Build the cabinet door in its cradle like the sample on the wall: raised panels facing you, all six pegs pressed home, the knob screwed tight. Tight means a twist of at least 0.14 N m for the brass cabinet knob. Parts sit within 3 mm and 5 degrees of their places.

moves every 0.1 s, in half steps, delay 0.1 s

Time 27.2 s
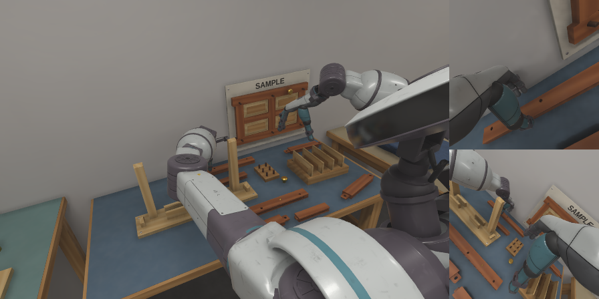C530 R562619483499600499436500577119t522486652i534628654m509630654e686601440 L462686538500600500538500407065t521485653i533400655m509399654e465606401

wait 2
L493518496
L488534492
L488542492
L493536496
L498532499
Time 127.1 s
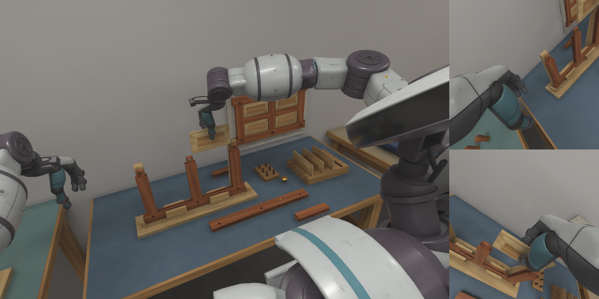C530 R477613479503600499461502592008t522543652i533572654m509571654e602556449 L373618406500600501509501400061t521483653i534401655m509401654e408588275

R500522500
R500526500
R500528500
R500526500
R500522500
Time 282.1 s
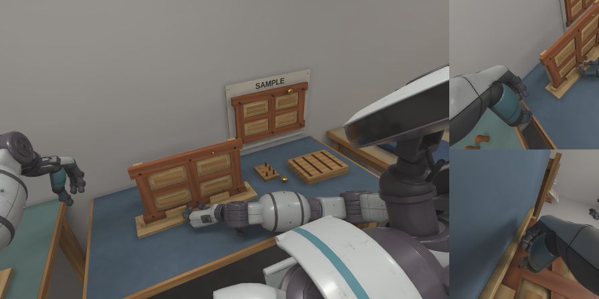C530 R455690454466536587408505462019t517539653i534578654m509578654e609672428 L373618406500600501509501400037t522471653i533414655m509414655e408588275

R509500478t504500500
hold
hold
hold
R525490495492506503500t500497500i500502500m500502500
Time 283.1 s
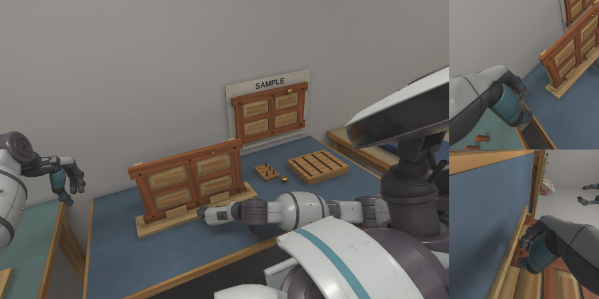C530 R476684447474550583404494474023t521536653i534580654m509580654e622676425 L373618406500600501509501400037t522471653i533414655m509414655e408588275

R627462488463528511500e584512480
R626460494463530511500e581506480
R626462516459532511500e581496485
R619466544456534512500e578488492
R604474579455536513500e569478501
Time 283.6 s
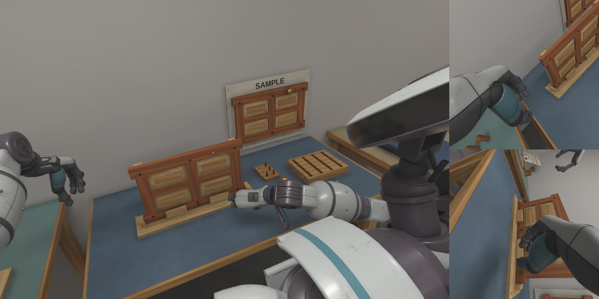C530 R508675446487574566402480503023t521536653i534580654m509580654e644678421 L373618405500600501509501400037t522471653i533414655m509414655e408588275

R584484605456534512500
R565490624459532511500
R553494632462530510500
R546498635463528511500
R545498634463528511500
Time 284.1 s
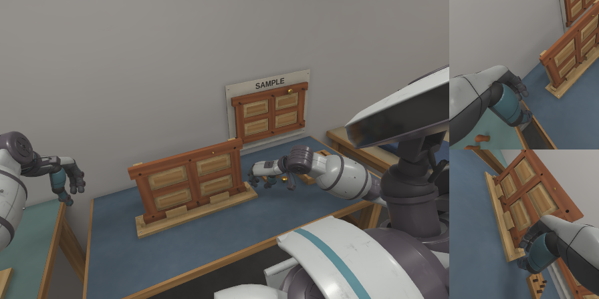C530 R527672474494593537410479538023t521536653i534580654m509580654e656671423 L373618405500600501509501400037t522471653i533414655m509414655e408588275

R545498632463528511500
R545500632465526512500
R543502624468526511500
R537508613471524508500
R526524587479518507500
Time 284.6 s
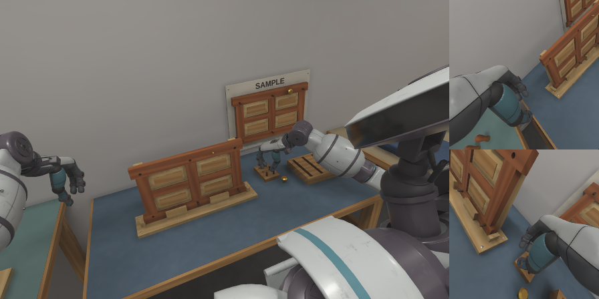C530 R538672506490599507424488564023t521536653i534580654m509580654e653665430 L373618406500600501509501400037t522471653i533414655m509414655e408588275

R515542559487512504500
R505548530493506501500
R499540511
R497524501
R498510499502502501500
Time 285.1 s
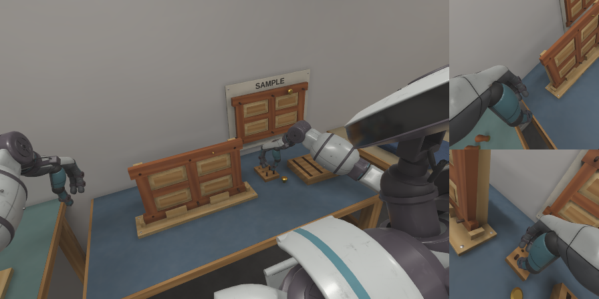C530 R540682517488599497429493570023t521536653i534580654m509580654e648665432 L373618406500600501509501400037t522471653i533414655m509414655e408588275

hold
hold
hold
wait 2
R498518499
R495538497503500499500
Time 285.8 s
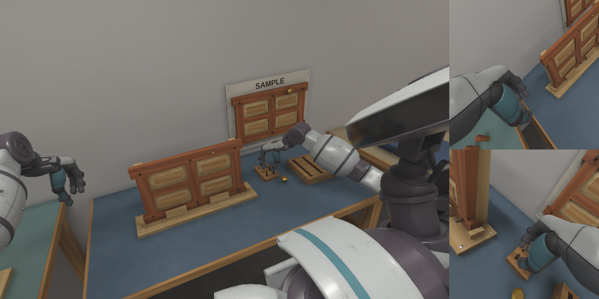C530 R540682517487599498430492571023t521536653i534580654m509580654e648665431 L373618406500600501509501400037t522471653i533414655m509414655e408588275

R493546496
R494538499
R496522500
R498508499
hold
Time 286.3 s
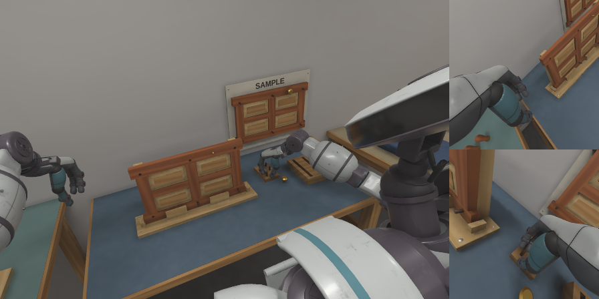C530 R539691517487599499430492571023t521536653i534580654m509580654e648669428 L373618406500600501509501400037t522471653i533414655m509414655e408588275

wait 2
Rt500503500i500498500m500497500
Rt500505500i500496500m500495500
hold
Rt500504500i500496500m500495500
Rt500504500i500496500m500495500
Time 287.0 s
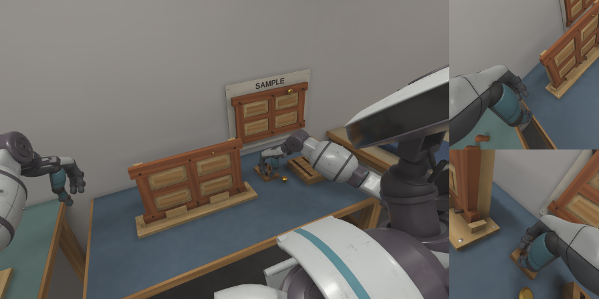C530 R539691517487599499430492571015t521540653i534576654m509575654e648669428 L373618406500600501509501400037t522471653i533414655m509414655e408588275

Rt500504500i500496500m500495500
Rt500504500i500496500m500495500
Rt500504500i500496500m500495500
Rt500504500i500496500m500495500
Rt500504500i500496500
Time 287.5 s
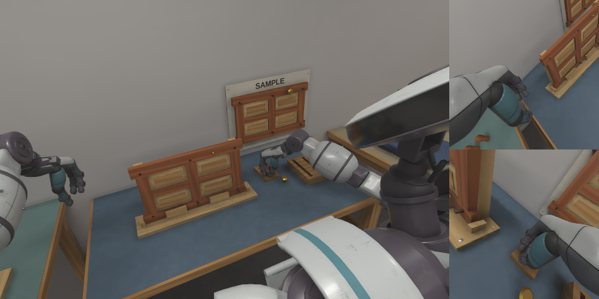C530 R539691517487599499430492571002t521546653i534570654m509567655e648669428 L373618406500600501509501400037t522471653i533414655m509414655e408588275

R500486500t500499500e505490507
R502462501t500503499i499499499m499499499
R507446490502496501500
R513450469508492502500t500505499i499499499m500498499
R526468439517484502500
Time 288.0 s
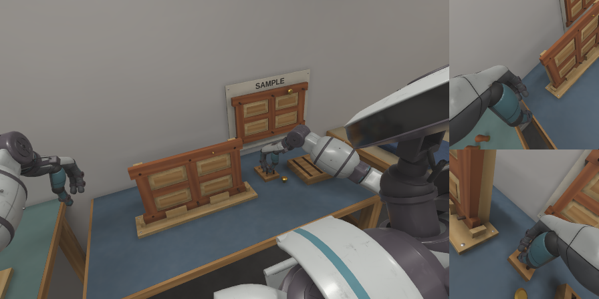C530 R540683515487599500429491569000t521548653i533569654m509565654e649666430 L373618406500600501509501400037t522471653i533414655m509414655e408588275

R539484410528476503500
R544496386534470504500
R538502371540464505500
R513502372543460504500
R478504384545458505500
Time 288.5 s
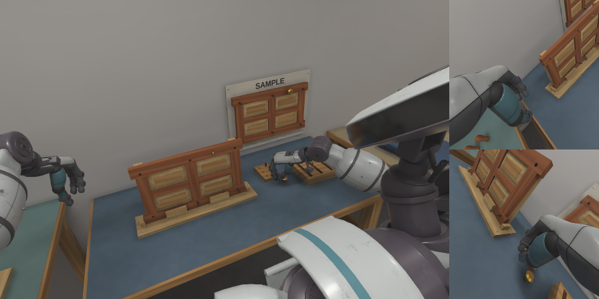C530 R548680490481595525415471544000t521548653i533569654m509564654e673670417 L373618406500600501509501400037t522471653i533414655m509414655e408588275

R437506403543460504500
R403506425543460504500
R380506440540462505500
R373504450540464505500
R371504453538464504500
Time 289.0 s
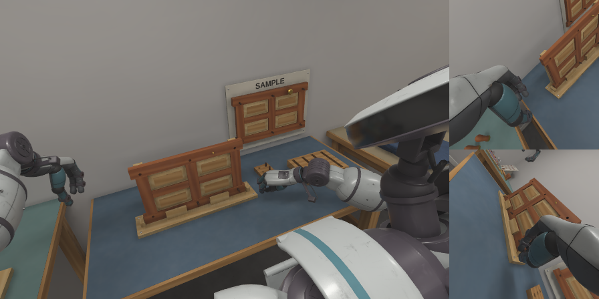C530 R527680469464579550409459499000t521548653i533569654m509564654e675675409 L373618406500600501509501400037t522471653i533414655m509414655e408588275

R370504455538464504500
R370504455538464505500
R372506456538464505500
R372504456540464505500
R372504456540464505500
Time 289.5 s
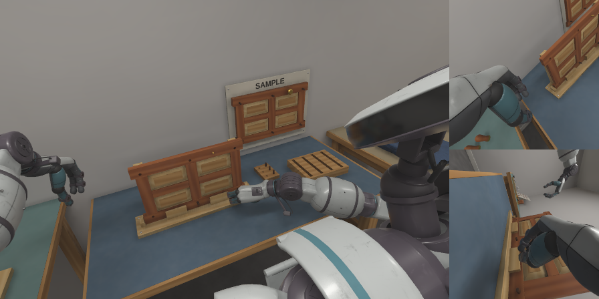C530 R493680458445558560417463458000t521548653i533569654m509564654e656677418 L373618406500600501509501400037t522471653i533414655m509414655e408588275

R372504456538464504500
R371504458538464504500
R375504460538464504500
R380504462536466505500
R386502465534468504500
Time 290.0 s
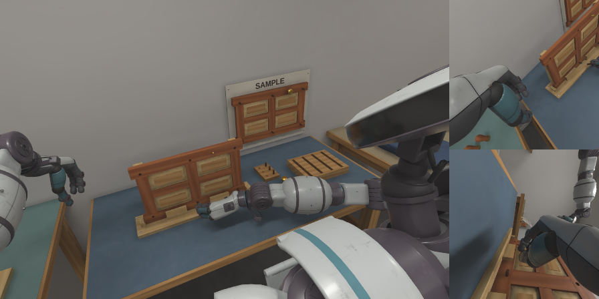C530 R460680446425534556436481425000t521548653i533569654m509564654e632664435 L373618406500600501509501400037t522471653i533414655m509414655e408588275

R388502464533468501500
R389502467533468501500
R389502467535468502500e351354533
R391504468533470501500e347368511
R413508477527474500500
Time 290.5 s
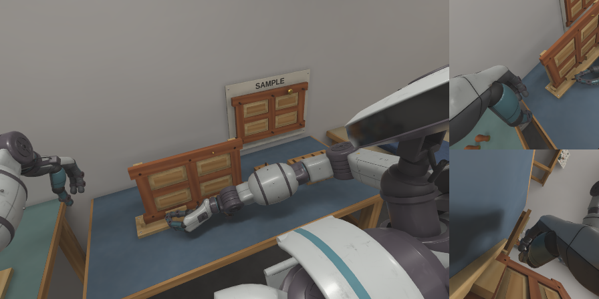C530 R431681437410516541460505409000t521548653i533569654m509564654e600633448 L373618406500600501509501400037t522471653i533414655m509414655e408588275

R445520486518482500500
R471524504509490500500
R486526515
R494516517
hold
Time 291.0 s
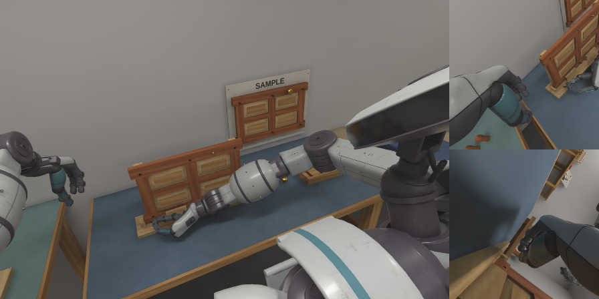C530 R420685436406511532470515406000t521548653i533569654m509564654e578620446 L373618406500600501509501400037t522471653i533414655m509414655e408588275

hold
hold
hold
hold
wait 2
R496502498501512498500
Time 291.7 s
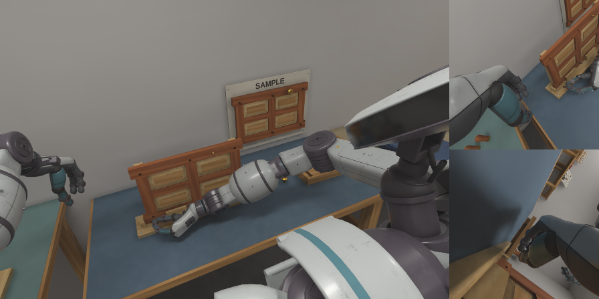C530 R419686436406511532470515406000t521548653i533569654m509564654e578620445 L373618406500600501509501400037t522471653i533414655m509414655e408588275

R492502498501524498500
R493504496499530497500
R494502499499528497500
R494502499499528497500
R493502501501530498500e516660414
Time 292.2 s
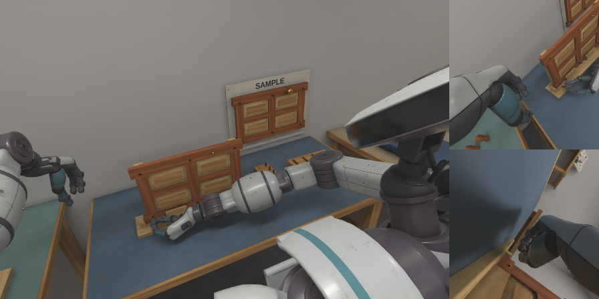C530 R418686436413514548454516413000t521548653i533569654m509564654e584641441 L373618405500600501509501400037t522471653i533414655m509414655e408588275

R495504502501532498500e501650400
R494502504500534500500e488632391
R493504501500536500500
R491506500501536498500e464598384
R491506500501536498500e458570396
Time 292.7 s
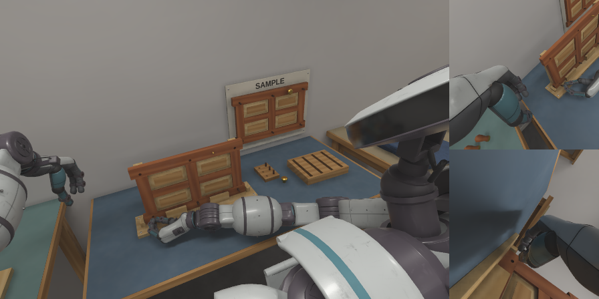C530 R416687437429515569434518427000t521548653i533569654m509564654e583674418 L373618406500600501509501400037t522471653i533414655m509414655e408588275

R490502502501534498500e455548411
R491502500501534498500e453534420
R489502499501534498500e450522430
R490502497501532498500e452512445
R492500498501526498500e461504458
